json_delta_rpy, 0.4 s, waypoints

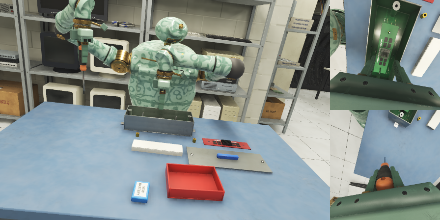R 430 -343 275, 1 0 -100, 80 60 1, 31. L 429 -2 115, -1 1 -100, 100 0 -1, 50. Base. Camera 1380 -23 463, -93 4 -36, 0 99 12

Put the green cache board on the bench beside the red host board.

{"right": {"position": {"x": 0.2, "y": 0.3, "z": 0.2}, "grip": 0.00}, "left": {"position": {"x": -0.1, "y": -1.2, "z": -67.4}, "rotation": {"roll": -0.3, "pitch": 0.2, "yaw": 0.0}}}
